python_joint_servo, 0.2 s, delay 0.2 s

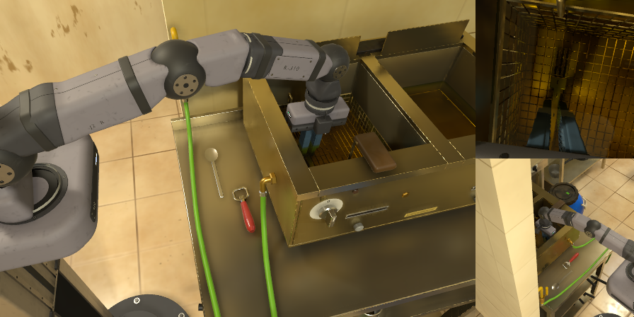R joints -10 72 38 1 73 99, 628 101 102, -5 1 -100, 100 0 -5, 11. Torso joints 930. Camera 337 -435 774, 14 64 -75, 97 -23 -2
arm.servo_j([-0.169, 1.253, 0.662, 0.015, 1.276, 1.733])
arm.gripper.move(0.011)
torso.move(0.930)

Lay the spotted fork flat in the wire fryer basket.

arm.servo_j([-0.169, 1.265, 0.652, 0.015, 1.273, 1.733])
arm.gripper.move(0.000)
